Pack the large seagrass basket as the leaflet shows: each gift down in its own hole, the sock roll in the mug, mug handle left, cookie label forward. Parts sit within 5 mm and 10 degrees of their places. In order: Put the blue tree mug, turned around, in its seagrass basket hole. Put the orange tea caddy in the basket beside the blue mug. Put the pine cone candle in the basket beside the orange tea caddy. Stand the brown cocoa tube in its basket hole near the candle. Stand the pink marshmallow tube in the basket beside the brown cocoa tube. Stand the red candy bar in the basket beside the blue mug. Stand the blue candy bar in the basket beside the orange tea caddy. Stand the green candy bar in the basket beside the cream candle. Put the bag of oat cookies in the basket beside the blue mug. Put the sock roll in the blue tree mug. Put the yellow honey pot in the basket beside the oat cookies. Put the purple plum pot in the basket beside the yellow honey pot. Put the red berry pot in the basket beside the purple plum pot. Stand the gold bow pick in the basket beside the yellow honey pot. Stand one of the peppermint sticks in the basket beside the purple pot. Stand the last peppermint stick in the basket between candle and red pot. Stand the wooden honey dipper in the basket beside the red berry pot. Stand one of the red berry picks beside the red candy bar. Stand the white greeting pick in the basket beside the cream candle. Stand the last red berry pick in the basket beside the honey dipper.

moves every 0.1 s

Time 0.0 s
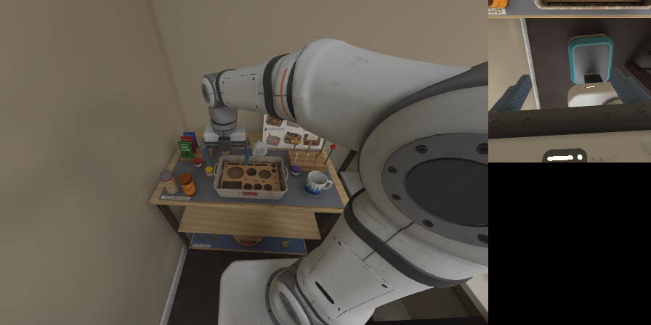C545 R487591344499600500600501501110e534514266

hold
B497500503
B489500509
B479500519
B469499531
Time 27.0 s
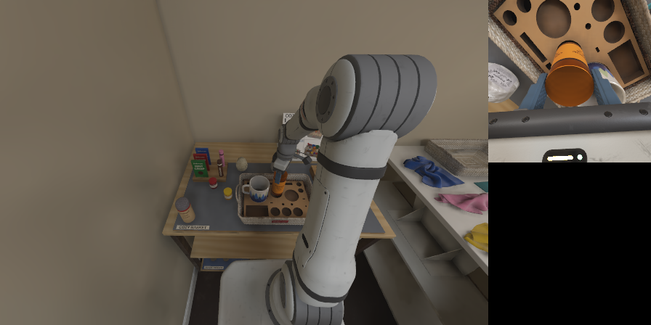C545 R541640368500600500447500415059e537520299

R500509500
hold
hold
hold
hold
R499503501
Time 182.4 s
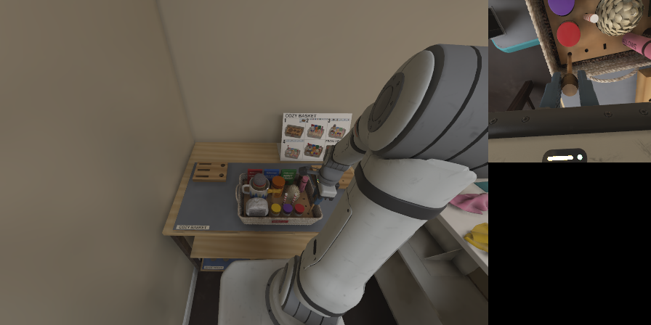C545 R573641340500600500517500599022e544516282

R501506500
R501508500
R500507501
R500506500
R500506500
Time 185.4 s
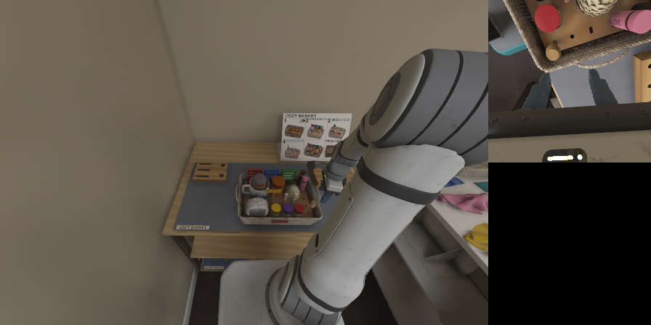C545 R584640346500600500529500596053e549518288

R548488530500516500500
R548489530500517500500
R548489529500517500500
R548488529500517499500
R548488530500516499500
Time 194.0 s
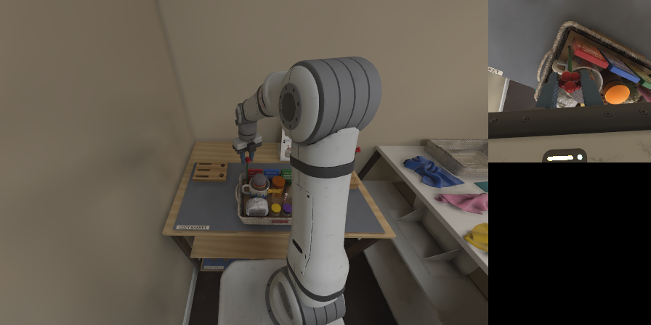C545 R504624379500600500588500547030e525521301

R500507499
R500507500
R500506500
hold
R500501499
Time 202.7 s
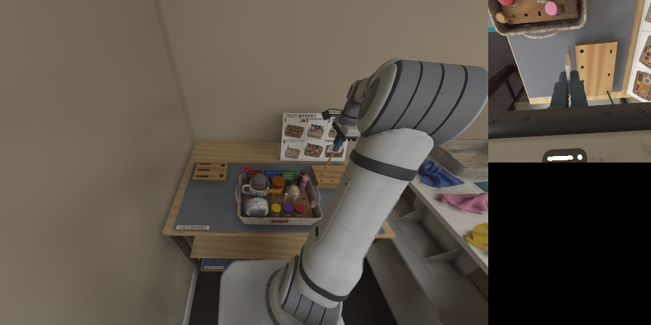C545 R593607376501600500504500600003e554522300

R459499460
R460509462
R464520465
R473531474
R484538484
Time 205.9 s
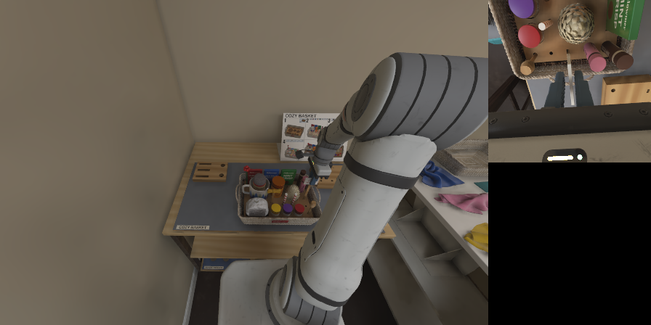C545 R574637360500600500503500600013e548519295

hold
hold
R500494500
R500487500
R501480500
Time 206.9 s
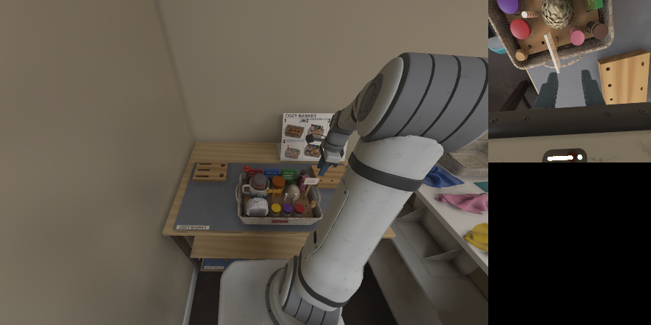C544 R584625367499600500526500597037e549519294

R541499529501529501500
R542500529501529501500
R542500529501529501500
R542500529501529501500
R542501529501529500500
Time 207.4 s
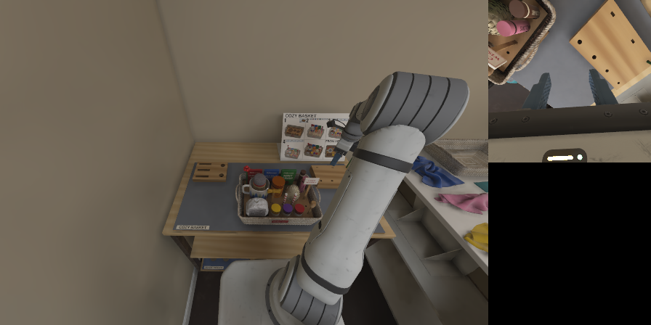C545 R606625382497600503572501570053e562528307

R542500529501529500500
R542499529502529500500
R543499529502529500500
R543498529502529500500
R543498529502529500500
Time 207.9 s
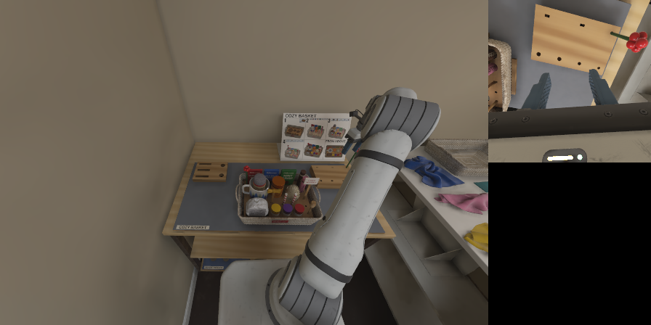C545 R629624397498600506597500523053e576541320

R542498530502529500500
R542498529502529499500
R540499527501527499500
R535501524501523499500
R524505517501516500500
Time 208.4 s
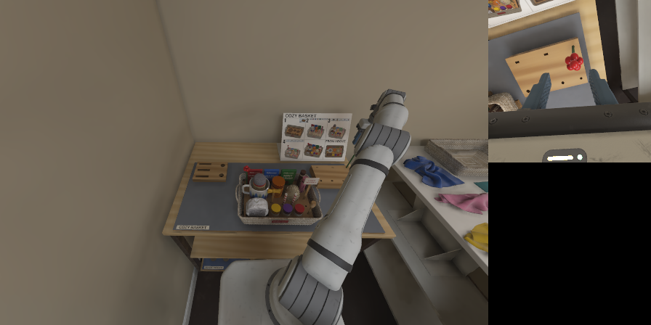C545 R649624410502600508597500476053e589565332

R513506509501509500500
R505503503501504499500
hold
hold
hold
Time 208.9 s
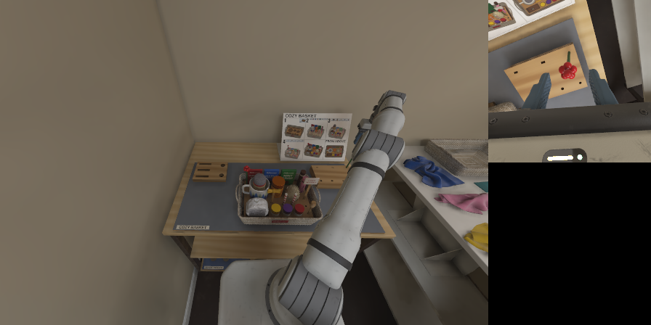C545 R652625411503600508596500471053e592571335

R498507500
R497514500
R497521499
R498524499
R499522499
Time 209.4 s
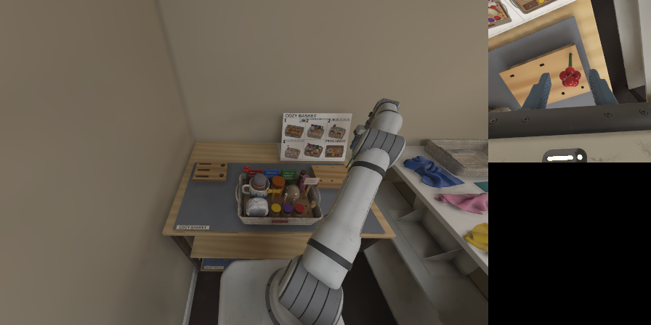C545 R650635411503600508596500471053e591570334

R499517500
R500510500
hold
hold
R500499500500500500460
R500499500500500500460
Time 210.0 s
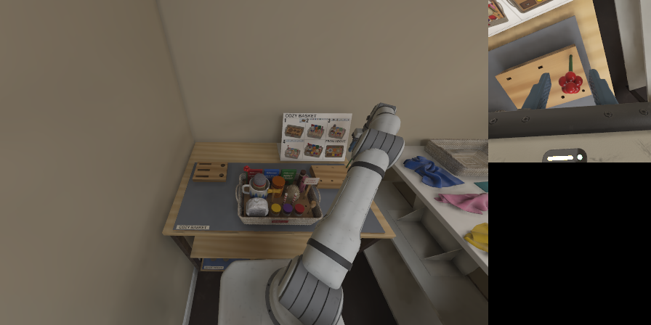C545 R650638412503600508596500471053e591571335

R500500500500500500460
hold
R500500499500500500460
R500499499500500500465
hold
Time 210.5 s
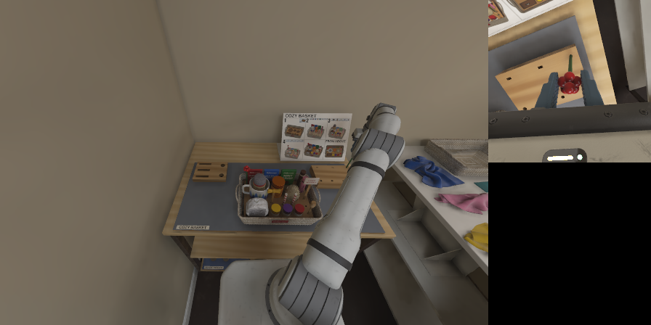C545 R650638411503600508596500471030e591571334

hold
R500500500
hold
hold
R500493500
R500485500
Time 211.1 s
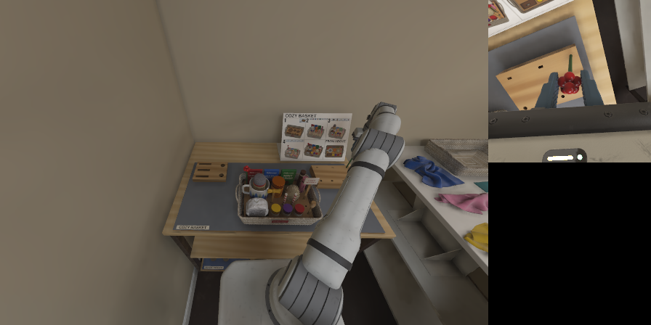C545 R650637411503600508596500471030e591571334

R500476500
R500471500
R500472499
R499476498
R495480491
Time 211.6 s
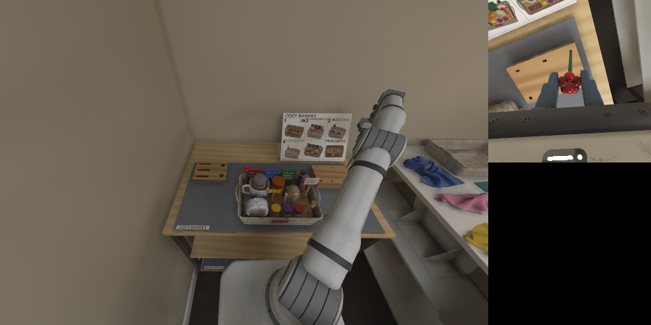C545 R650623411503600508596500471030e591569334

R489483483
R480483470
R472483462500500501500
R466483458
R464484457
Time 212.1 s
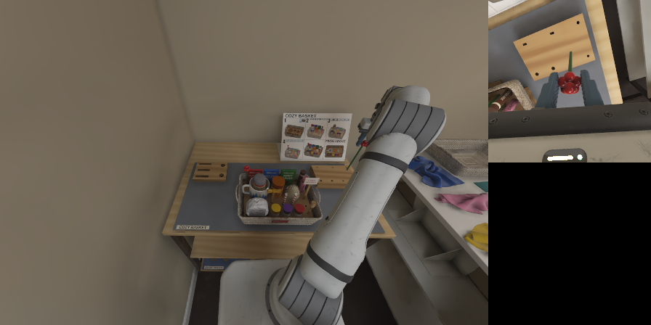C545 R637615394503600509596500471030e580544320

R462485459
R461486460
R459486462
R458486463498500501500
R457486464
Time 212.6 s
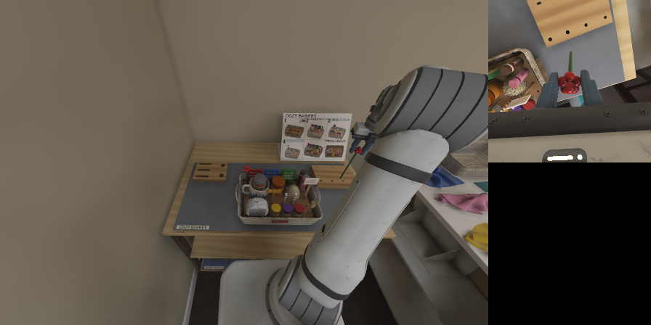C545 R617608375502600508596500471030e563525300

R456487466
R454489467
R453491469
R452495470
R451500472
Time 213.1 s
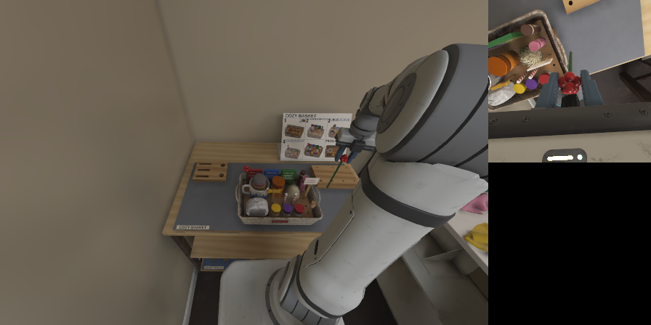C545 R590604357502600508596500471030e545516280

R453511476
R458523480499499501500
R470535487
R482540493
R492534498
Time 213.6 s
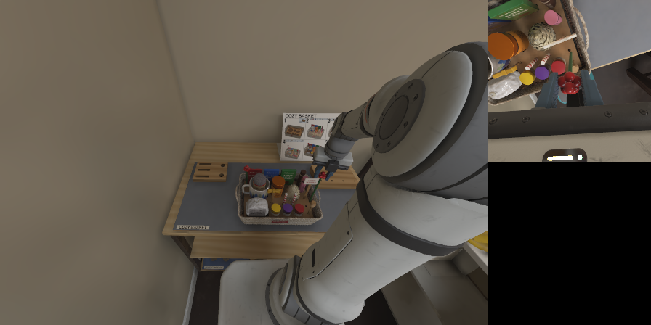C545 R574619349501600507596501471030e539514273

R497522500
R499510500
hold
hold
R500502500
R500505499
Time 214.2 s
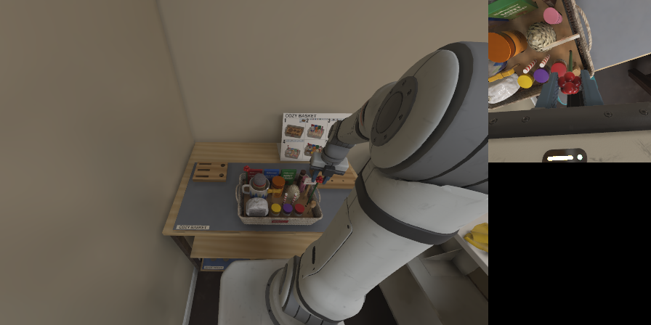C545 R573623350501600507596501471030e541515276

R500507499
R500507499
R500507500
R500506500
hold
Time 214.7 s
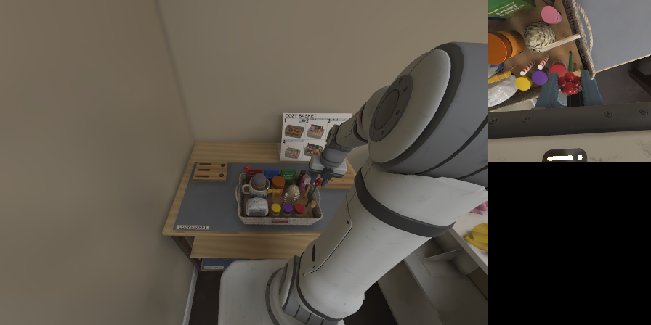C545 R573627349501600507596501471030e542515277

hold
R500500500
hold
hold
R500504499
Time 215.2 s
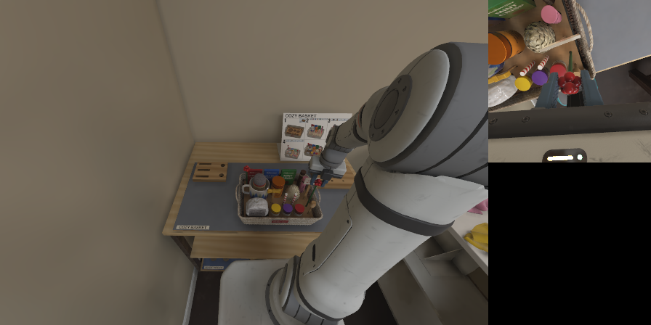C545 R573628349501600507596501471030e542515278

R501508499
R501513499
R502515498
R501514498
R501510498
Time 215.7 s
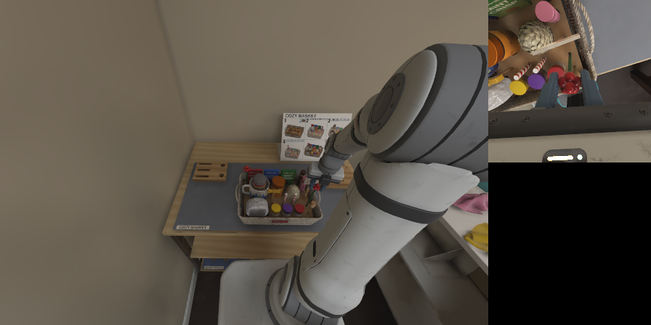C545 R574635349501600507596501471030e543516281

R501506499
R501504500500500500510
hold
hold
hold
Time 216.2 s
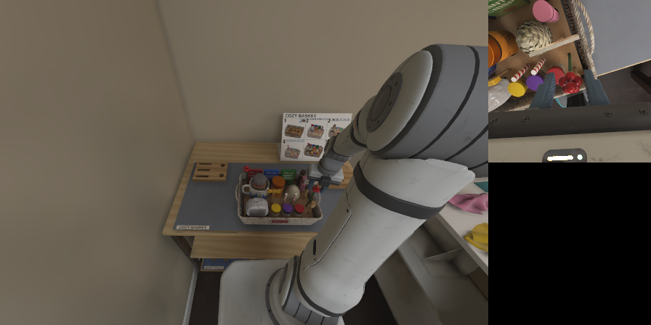C545 R574636349501600507596501471040e544516283

hold
hold
R500495500
R500488500
R500477499
R501468500
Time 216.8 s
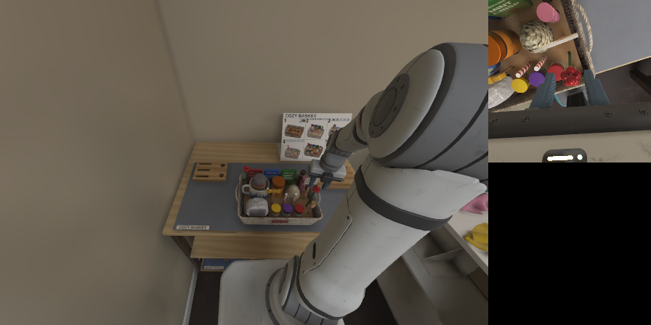C545 R574629348501600507596501471040e542515279

R505463501
R511463503499500500540
R521464505497500500540
R529466507496500501540
R531471508496501501540
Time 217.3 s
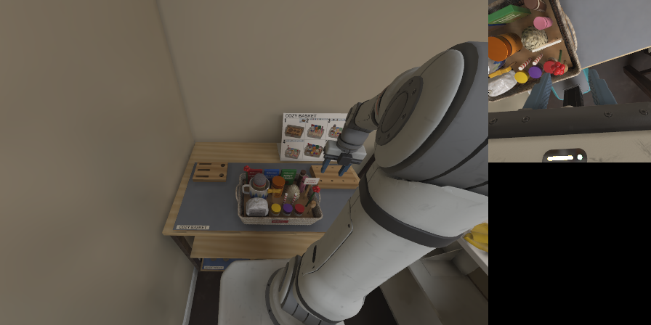C545 R584610351500600503596501471056e541514275

R529476507497500500540
R521483505497500500540
R513489503498500500540
R506495502499500500532
hold
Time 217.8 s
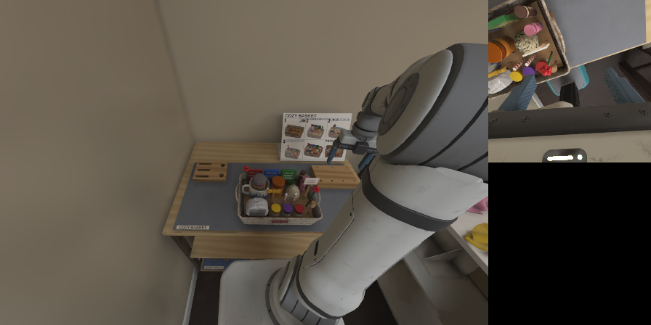C545 R592603352500600500596500471101e545515279

hold
hold
hold
hold
hold
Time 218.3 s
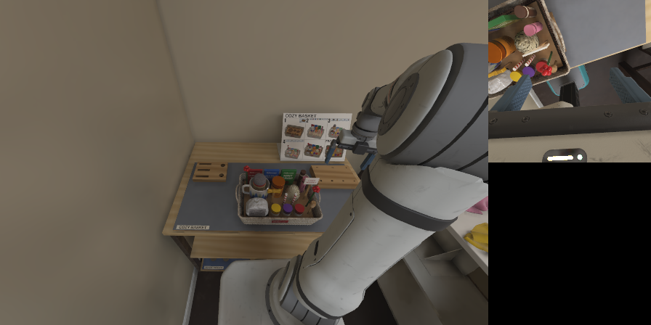C545 R592603352500600500596500471110e545515279

hold
hold
hold
hold
hold
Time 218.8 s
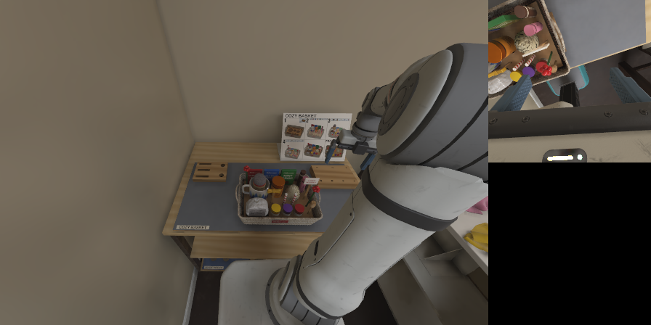C545 R592603352500600500596500471110e545515279

done
